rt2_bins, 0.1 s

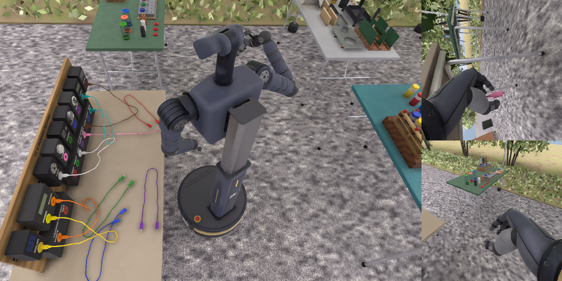R 408 -397 1117, 19 50 -85, 94 -34 0, 13, tips 15 27 124, 16 67 126, 6 43 74, -10 40 66, -22 39 60. L 363 105 576, 32 64 -70, -89 46 2, 14, tips 15 -26 125, 15 -68 126, 6 -43 74, -10 -40 66, -21 -39 60. Base. Camera -515 529 2057, 43 -37 -82, -59 -80 6

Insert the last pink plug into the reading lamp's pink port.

0 128 128 128 128 128 128 221 128 128 128 128 128 128 128 128 128 128 128 128 128 128 128 128 128 127 128 128 128 218 128 128 128 128 128 128 128 128 128 128 128 128 128 128 128 128 128 128
